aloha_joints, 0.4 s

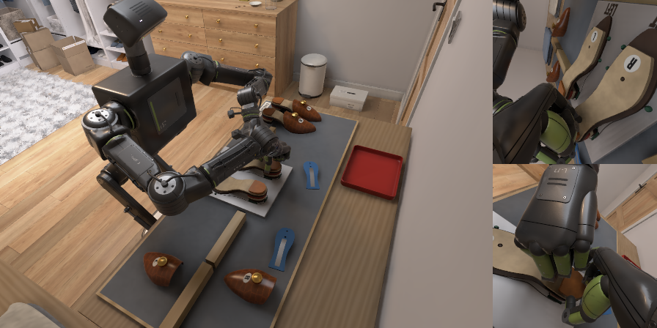R joints 80 19 -79 86 96 -64 -27, 466 60 71, 0 0 -100, -1 100 0, 31, tips 16 16 108, 16 79 108, 6 44 74, -10 40 66, -22 39 59. L joints 55 47 -59 133 54 -63 -24, 418 66 80, 58 0 -82, 1 100 0, 0, tips 21 -44 80, 17 -48 125, 6 -44 74, -10 -40 66, -22 -39 60. Torso joints 329. Base. Camera 758 -614 775, -37 62 -69, 88 47 -5
[0.962, 0.819, -1.038, 2.313, 0.949, -1.093, -0.416, 0.00, 0.021, -0.044, 0.080, 0.017, -0.048, 0.125, 0.006, -0.044, 0.074, -0.010, -0.040, 0.066, -0.022, -0.039, 0.060, 1.388, 0.324, -1.374, 1.499, 1.669, -1.114, -0.479, 0.32, 0.016, 0.016, 0.108, 0.016, 0.079, 0.108, 0.006, 0.044, 0.074, -0.010, 0.040, 0.066, -0.022, 0.039, 0.059, 0.329, 0.000, 0.000, 0.000]

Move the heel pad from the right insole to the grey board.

[0.930, 0.821, -1.054, 2.300, 0.918, -1.066, -0.427, 0.00, 0.021, -0.044, 0.080, 0.017, -0.049, 0.125, 0.006, -0.044, 0.075, -0.010, -0.040, 0.066, -0.022, -0.039, 0.060, 1.398, 0.325, -1.401, 1.489, 1.687, -1.092, -0.492, 0.32, 0.016, 0.016, 0.107, 0.015, 0.078, 0.108, 0.006, 0.044, 0.075, -0.010, 0.040, 0.066, -0.021, 0.039, 0.059, 0.328, 0.000, 0.000, 0.000]
